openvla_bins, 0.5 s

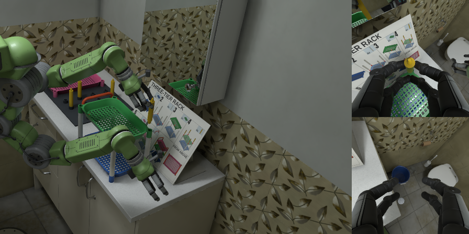R -61 267 1427, 49 77 41, 26 32 -91, 49, tips 19 -32 146, 18 33 147, -18 32 147, -18 -33 147. L -112 -43 1559, 49 74 46, -4 54 -84, 12, tips 18 12 145, 18 -16 145, -18 -4 146, -18 5 145. Base. Camera 1142, 14 -83 -54

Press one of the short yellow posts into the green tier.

128 128 128 128 128 128 99 128 128 128 128 128 128 128 128 128 128 128 128 129 138 130 128 129 128 0 128 128 128 128 128 128 128 128 128 128 128 128 128 128 128
